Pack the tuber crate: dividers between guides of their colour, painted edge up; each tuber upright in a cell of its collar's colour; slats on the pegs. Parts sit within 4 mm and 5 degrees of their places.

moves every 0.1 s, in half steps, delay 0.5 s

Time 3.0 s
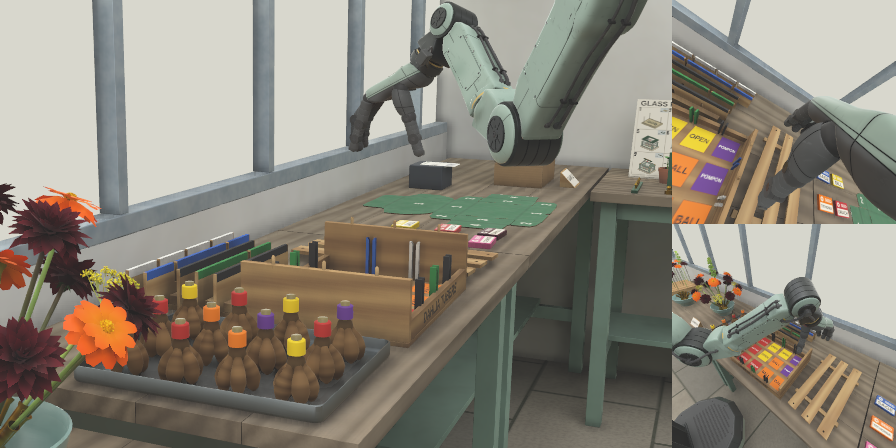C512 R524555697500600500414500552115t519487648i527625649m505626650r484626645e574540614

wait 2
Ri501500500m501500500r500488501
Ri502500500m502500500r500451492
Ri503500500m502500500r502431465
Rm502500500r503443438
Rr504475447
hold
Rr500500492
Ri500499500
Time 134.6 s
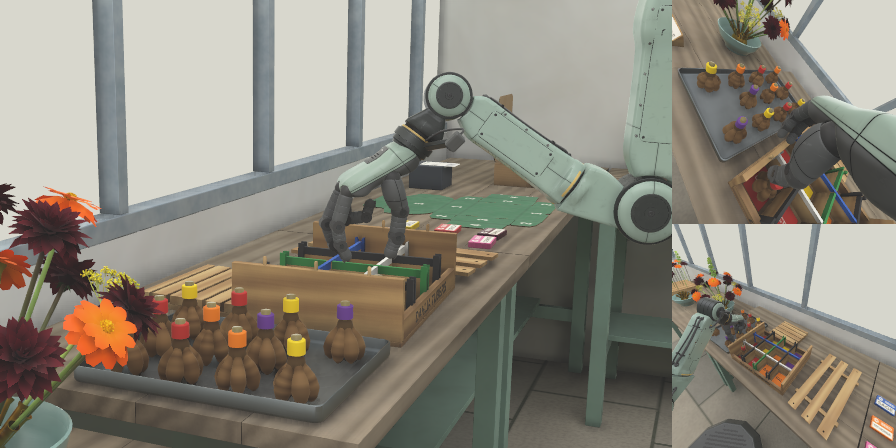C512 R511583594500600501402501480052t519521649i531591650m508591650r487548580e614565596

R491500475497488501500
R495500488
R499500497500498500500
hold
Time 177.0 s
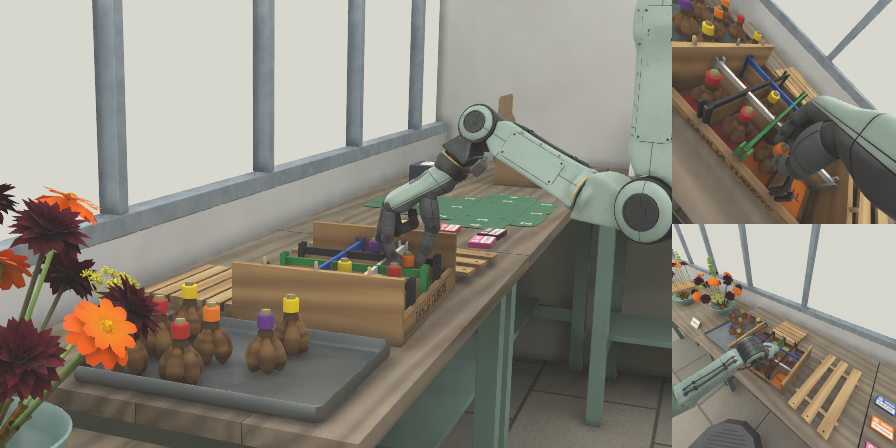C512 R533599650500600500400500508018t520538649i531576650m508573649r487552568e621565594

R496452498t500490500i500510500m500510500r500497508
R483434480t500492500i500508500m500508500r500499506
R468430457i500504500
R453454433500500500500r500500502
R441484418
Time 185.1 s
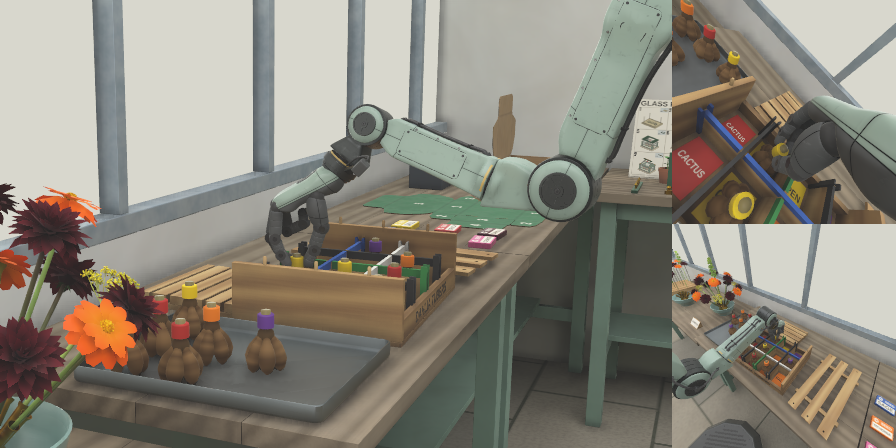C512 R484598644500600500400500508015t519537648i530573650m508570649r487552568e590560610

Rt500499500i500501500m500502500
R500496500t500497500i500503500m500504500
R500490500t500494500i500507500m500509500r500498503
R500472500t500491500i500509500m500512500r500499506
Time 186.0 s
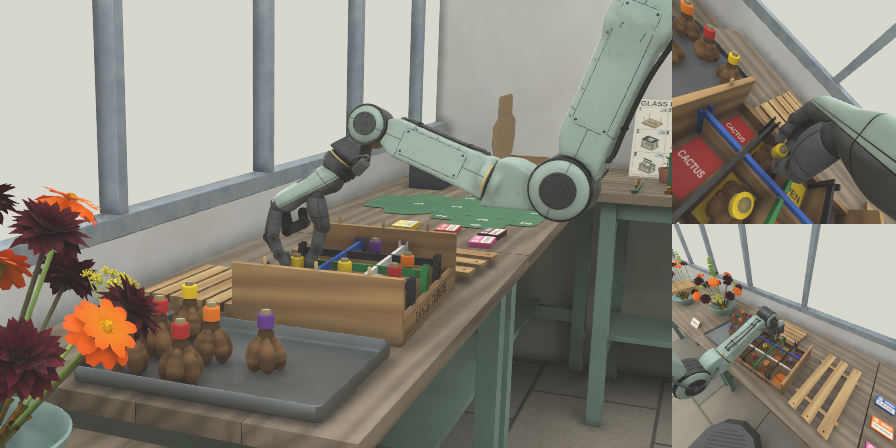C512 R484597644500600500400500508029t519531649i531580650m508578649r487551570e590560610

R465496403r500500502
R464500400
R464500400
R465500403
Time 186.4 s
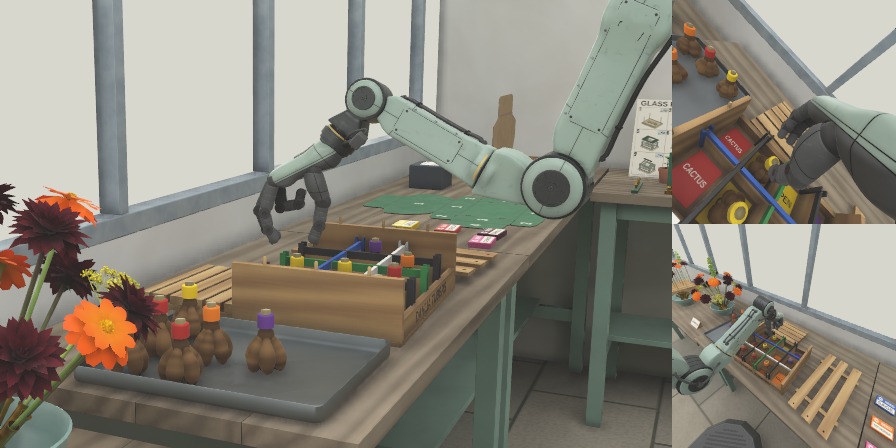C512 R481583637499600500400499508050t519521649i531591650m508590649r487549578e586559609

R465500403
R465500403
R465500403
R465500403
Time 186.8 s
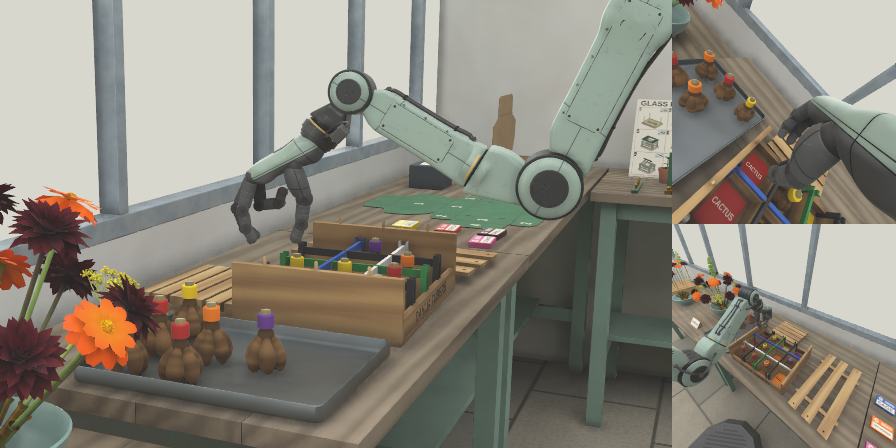C512 R473583616500600501400500508051t519521649i531591650m508591649r487548580e581558602

R468500409
R472498420
R478498442
R486500461
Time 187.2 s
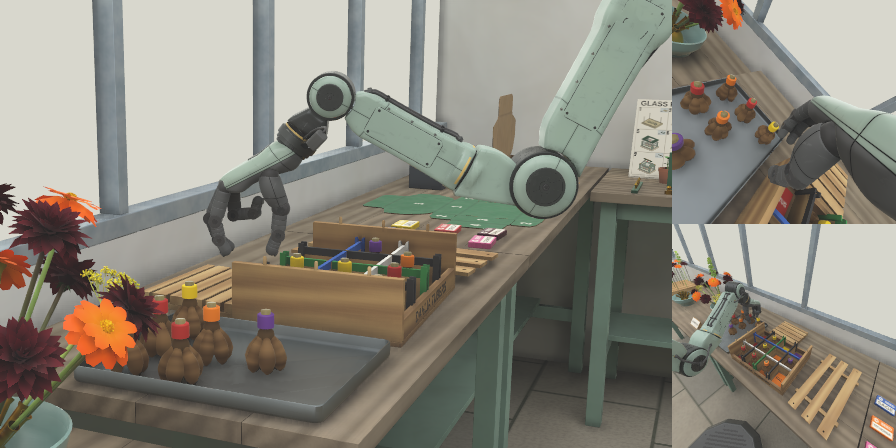C512 R465583594500600501400500508051t519521649i531591650m508591649r487548580e575555595

R494500481
hold
R500500500
hold
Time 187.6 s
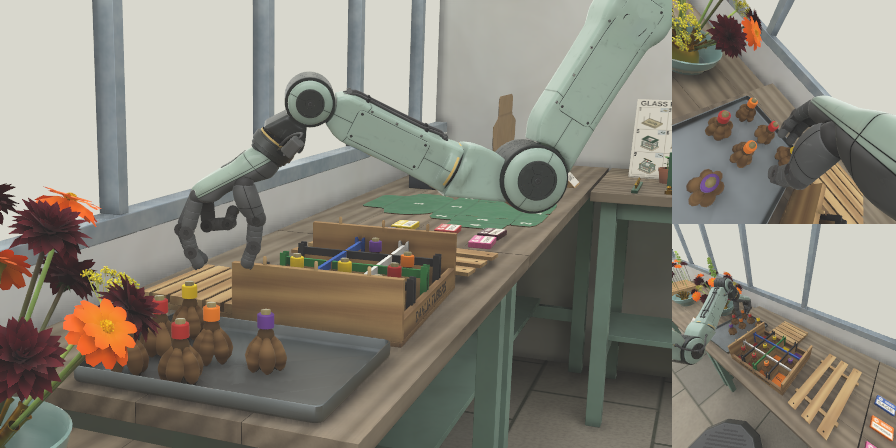C512 R458583576500600501400500508051t519521649i531591650m508591649r487548580e569552589

R500502500t500502500i500499500m500499500
R500516496t500505500i500495500m500496500
R499532488
R500546487498500499500t500504500i500495500m500496500
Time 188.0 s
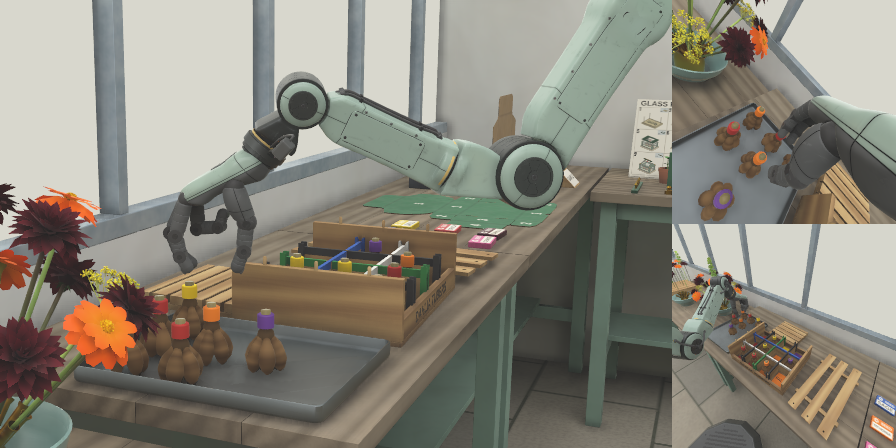C512 R457583572500600500400500508051t519521649i531591650m508591649r487548580e569551588

R499552488t500504500i500495500m500496500
R501552494i500495500m500496500
R501544498t500504500i500495500m500496500
R500530500t500504500i500495500m500496500
R500518500t500504500i500495500m500496500
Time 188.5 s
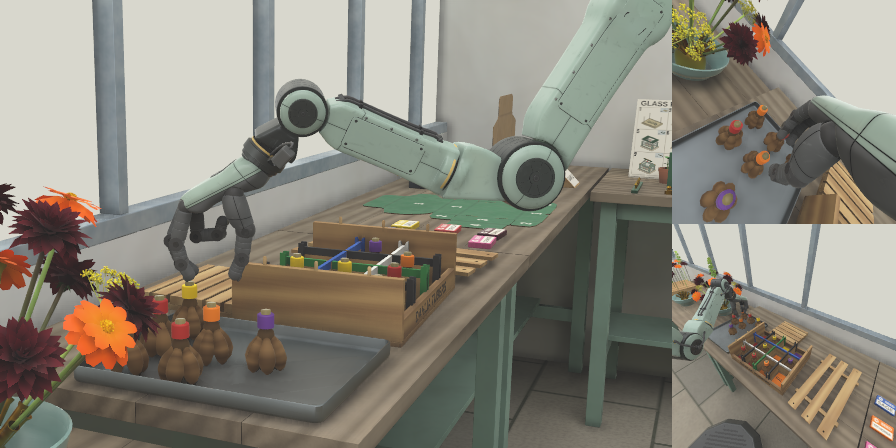C512 R457587570500600500400500508043t519525649i531587650m508587649r487548580e570552587

R500508500t500504500i500495500m500496500
R502504501t500504500i500495500m500496500
Rt500504500i500495500m500496500
Rt500504500i500495500m500496500
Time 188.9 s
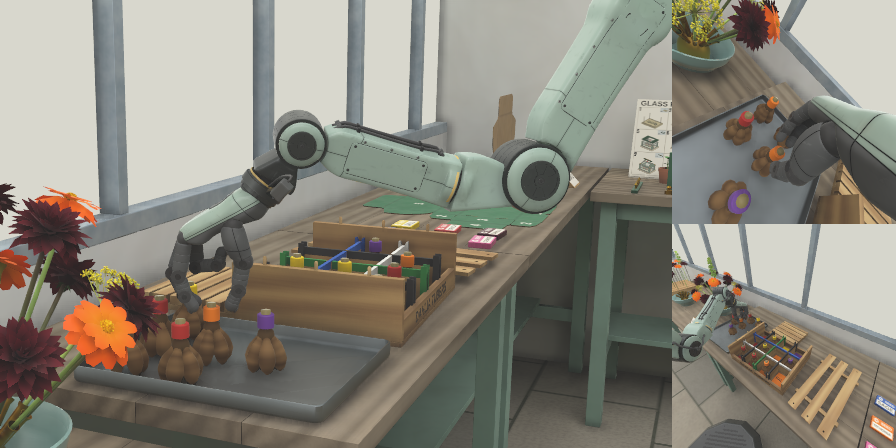C512 R457598569500600499400500508033t519530649i531580650m508582649r487548580e571553587

Rt500505500i500497500m500496500
Rt500499500i500500499m500496501
R500498500m500496500
Rm500495500
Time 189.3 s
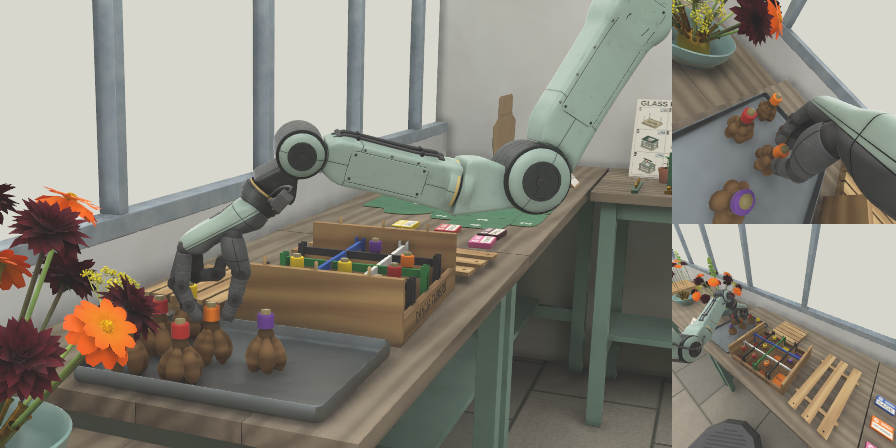C512 R457600569500600499400500508022t520534649i531574650m508577649r487548580e571553587

Rt500507499i499498500m500499499r500500499
Rt501512498i499496500m500499499r500500497
Rt500509498i500497500m500500499r500500496
R500496500i500496499m500498499r500500496
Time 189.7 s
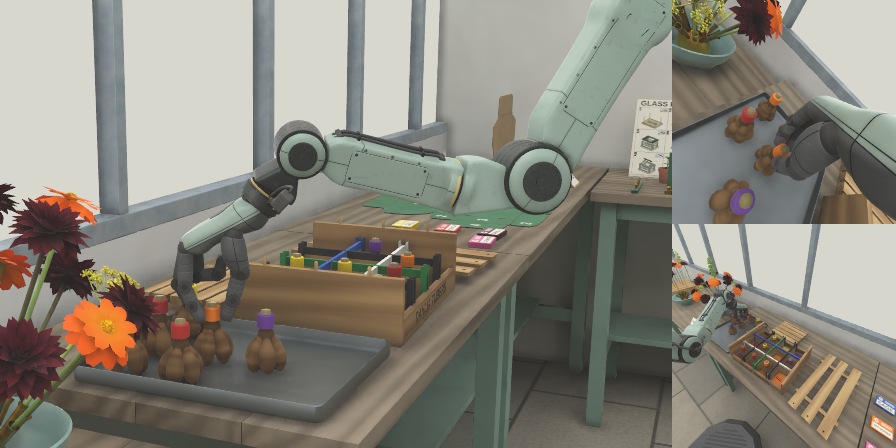C512 R457600569500600499400500508018t519535649i531573650m508572650r487548580e571553587

R500492500t501508498i499495498m500496498r500500497
R500480500r500500497
R500460500r500500497
R500438500r500501497
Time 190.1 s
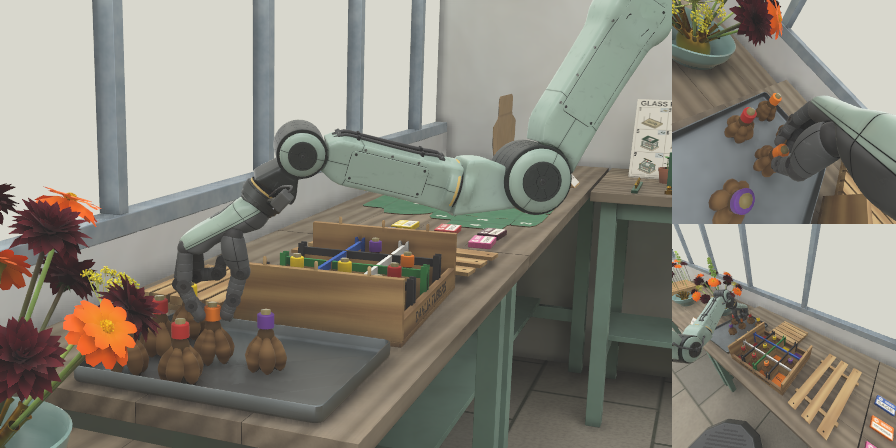C512 R457599569500600499400500508016t519537649i531573650m508572650r487549578e571553587

R500414500r500501497
R505402507501502498500t501509498i499495499r500501497
R516402522t501510497i499494498m500495498r500501497
R532418543501502498500t501512497i499493498
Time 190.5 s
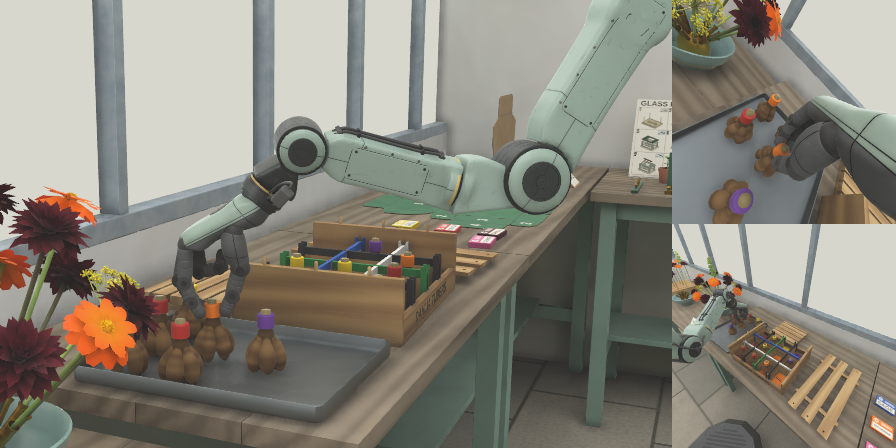C512 R457596569500600499400500508016t519537649i531572650m508572650r487549573e571552587

R550444564501504498500t501511497r499501498
R563470578501506498500r499501499
R568488582501506498500
R569498585501506498500
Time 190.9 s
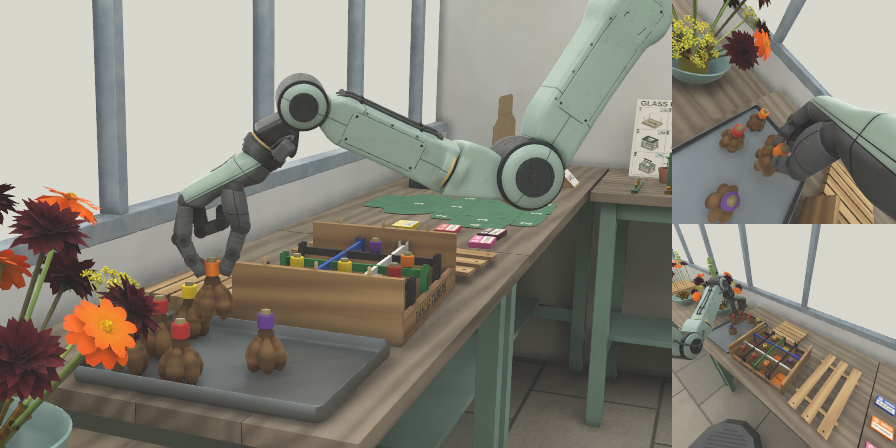C512 R458577570500600500400500509016t519537649i531573650m508572650r487550569e568551587

R569502585501506498500
R569502585501506498500
R569502585499506497500
R569502585499506497500
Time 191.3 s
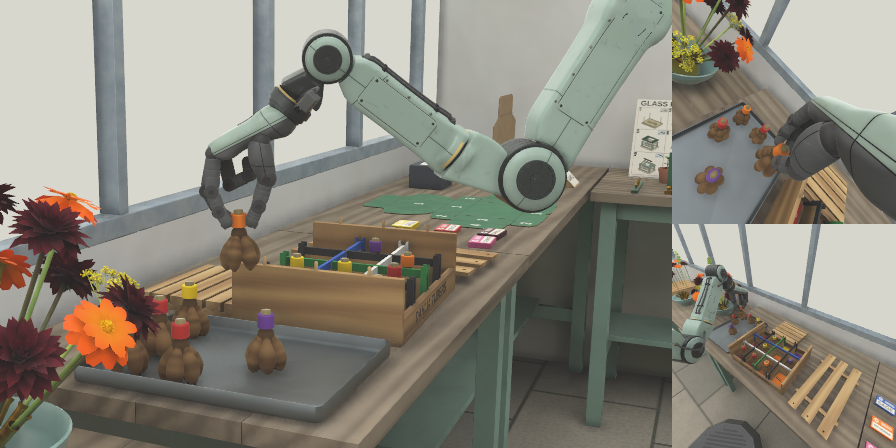C512 R469567585500600500401500512015t519538649i531572650m508571650r486551567e575555593

R569502585501508498500
R570502583501508498500
R570502583501506498500
R567502584501506498500
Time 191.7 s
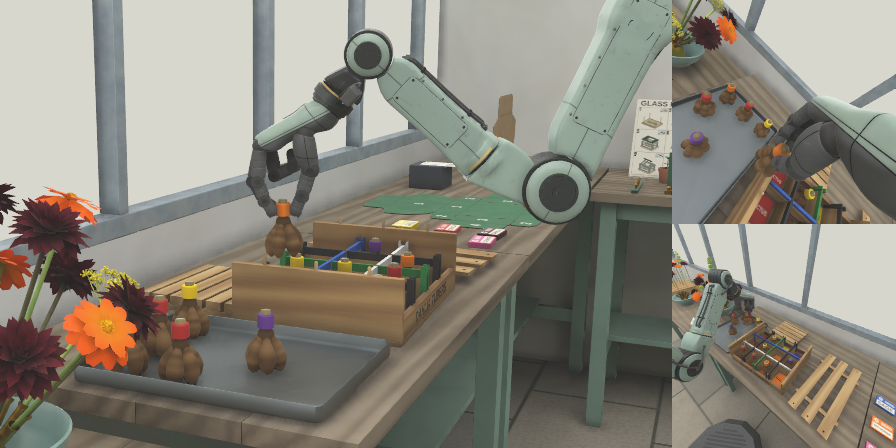C512 R484567603499600500401499516015t519538649i531572650m508571650r486551567e586560599

R567502584501506498500
R567502584501506498500
R567500584501506498500
R568500582503508499500
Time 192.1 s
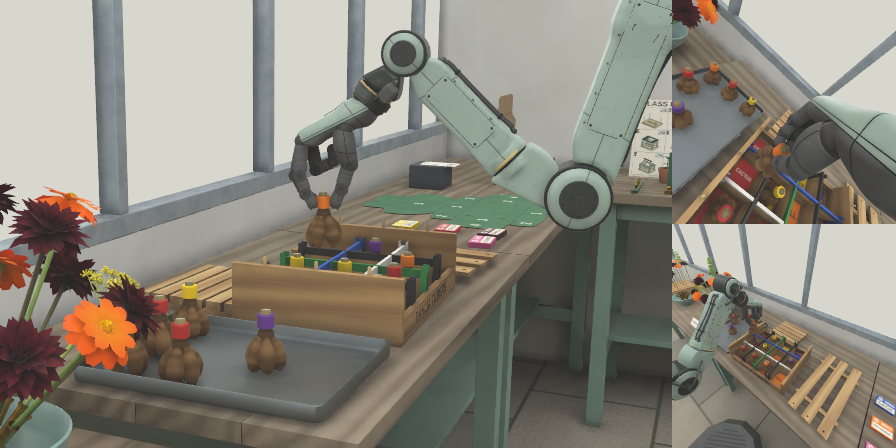C512 R499567621500600499402500521015t519538649i531572650m508571650r486551567e597562603

R569500585503508499500
R569500585501506498500
R568502582501506498500
R562508577501506498500
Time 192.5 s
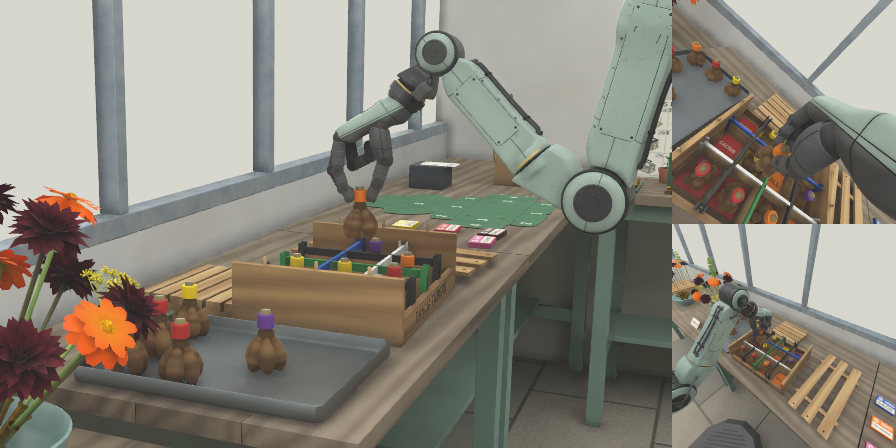C512 R514567639500600499403500525015t519538649i531572650m508571650r486551567e604564605

R554522566501506498500
R540534550
R521538524
R507530508
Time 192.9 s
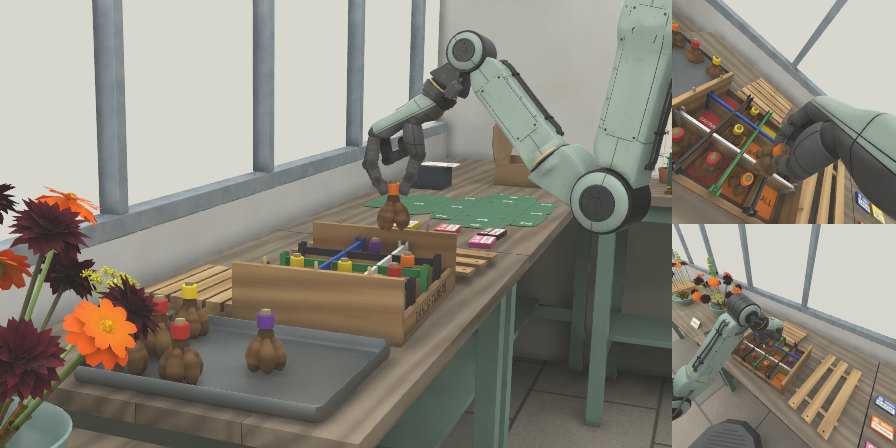C512 R529567657499600499405500530015t519538649i531572650m508571650r486551567e608564607

Rt501509498m500496499
Rt501508498i499494498m500497499
Rt501507498
Ri499495498
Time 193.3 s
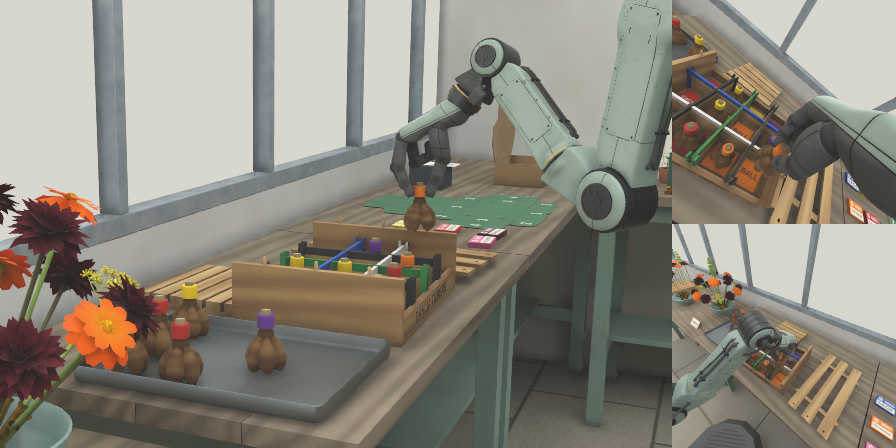C512 R540572670500600499406500533015t519538649i531572650m508571650r486551567e611564607

R500510500t501508498
R498528499
R499550497
R499572497
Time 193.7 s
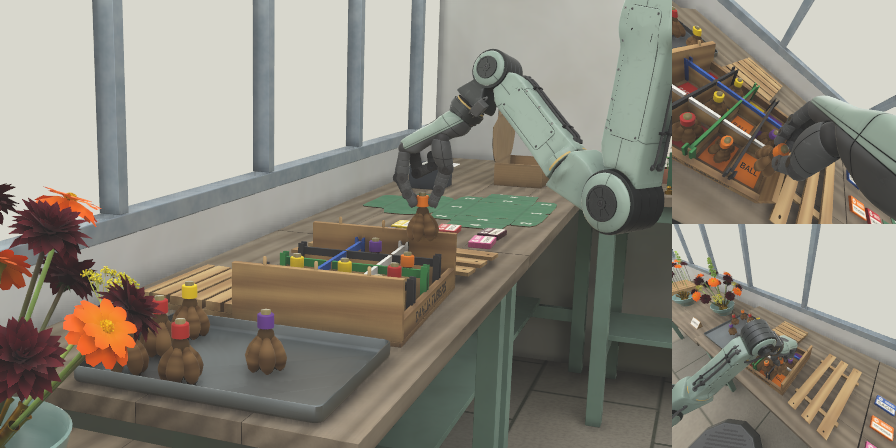C512 R540575671500600500406500533015t519537649i531572650m508572650r486551567e612564606

R501580498
R500570500t502510498i499494499
R500552500t502511497i499494498m499496498
R500532500i499493498
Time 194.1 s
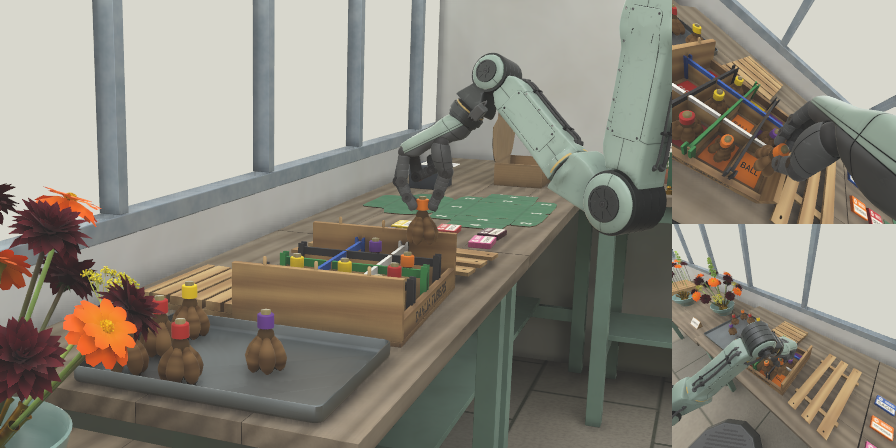C512 R540580671500600500406500533016t519537649i531572649m508571650r486551567e614565604

R500516500t501511497
Rt501509498i499494498m500497499
Rt501507498i499495498m500498499
hold
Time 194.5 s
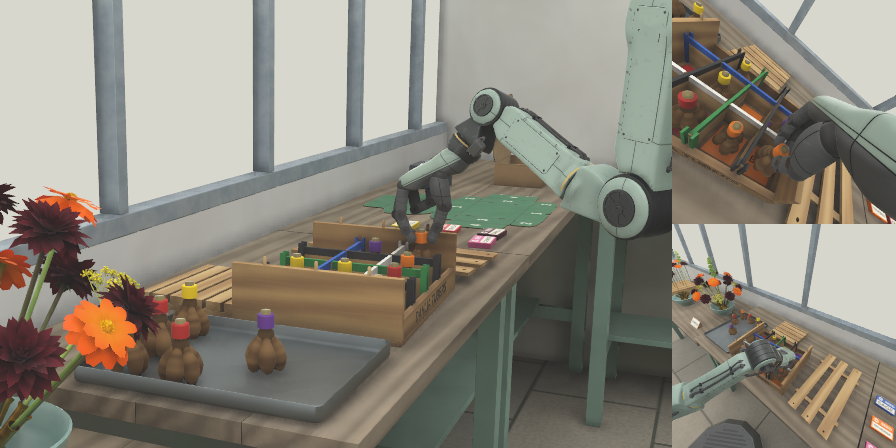C512 R540595670500600500406501533015t520537649i531572650m508571650r486551567e617565599

hold
R500500500t501504499i499497499m500499499
R501502498t500501500i500499500m500500501
Rt500499500i500501500m500501500
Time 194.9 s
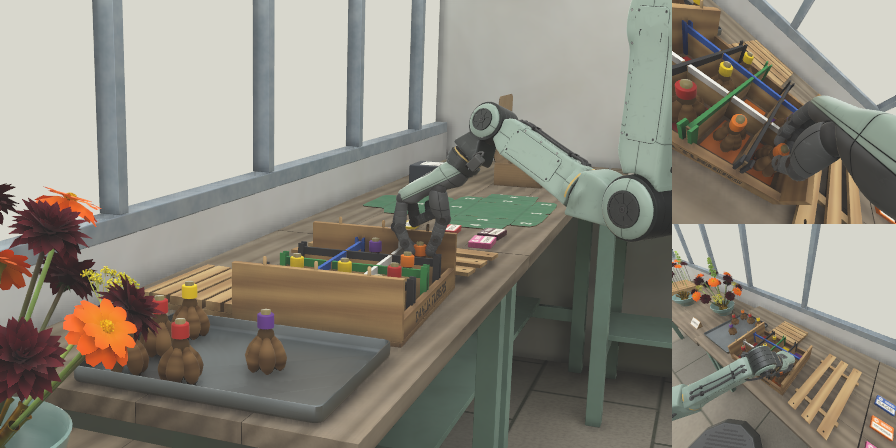C512 R540598670500600500406500533015t520537649i531572650m508571649r486551567e618565598

hold
Rt500499500i500501500m500501500
Rt500499500i500501500m500502500
R500496500t500496500i500505500m500505500
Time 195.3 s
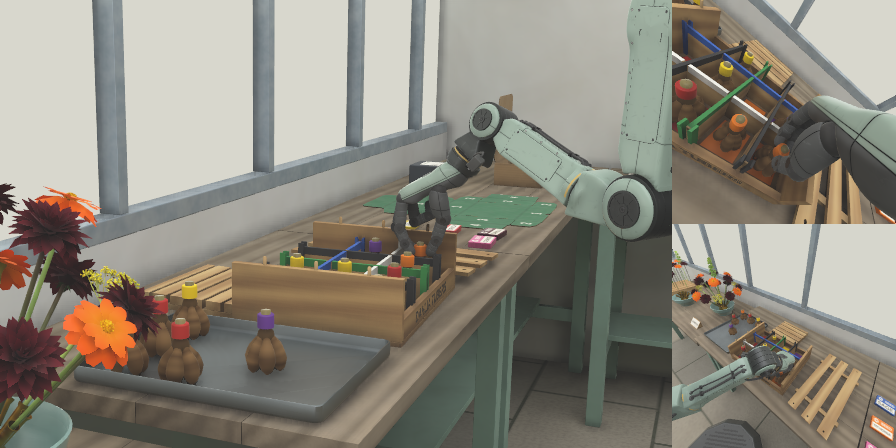C512 R540599670500600500406500533016t520537649i531572649m508571649r486551567e618565598

R500488500t500493500i500509500m500510500r500498505
R499470502t500491500i500511500m500512500r501497508
R498452499t500490500i500511500m500512500r501497508
R487436482t500492500i499509500m501509500r500499507
R471432460t500496500
